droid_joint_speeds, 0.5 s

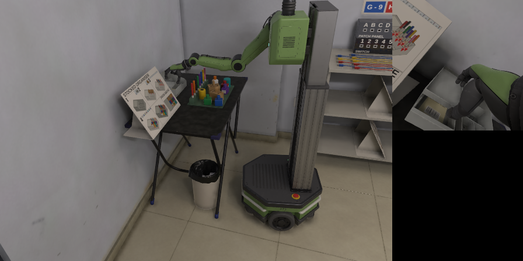R joints 36 10 63 -43 9, 741 -269 830, 34 -6 -94, 92 -18 35, 68, tips 15 6 125, 24 89 126, 6 89 125, -10 40 65. Torso joints 668. Base. Camera 247 1625 1628, 16 -83 -53, -99 -15 -6

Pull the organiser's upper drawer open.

[-0.06, -0.01, -0.09, 0.26, -0.01, 0.27, 0.000, 0.000, 0.000, 0.000, 0.000, 0.000, 0.000, 0.000, 0.000, 0.000, 0.000, 0.000, 0.000, 0.000, 0.000, 0.000]
